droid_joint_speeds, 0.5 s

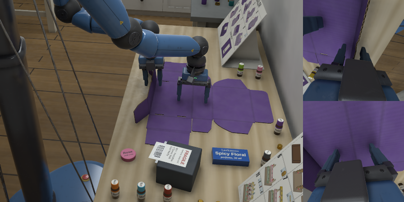R joints -23 27 47 0 -74 -49, 532 -28 23, 0 0 -100, 95 -32 0, 94. L joints -25 -4 93 0 -83 -84, 396 72 48, 9 -3 -100, -94 32 -9, 45. Torso joints 814. Base. Camera 123 -1149 851, 17 79 -58, 98 -20 2

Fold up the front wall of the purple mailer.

[0.01, 0.01, -0.01, 0.00, 0.00, -0.01, 0.00, -0.02, -0.05, 0.04, -0.02, 0.08, 0.02, 1.00, 0.000, 0.000, 0.000, 0.000]
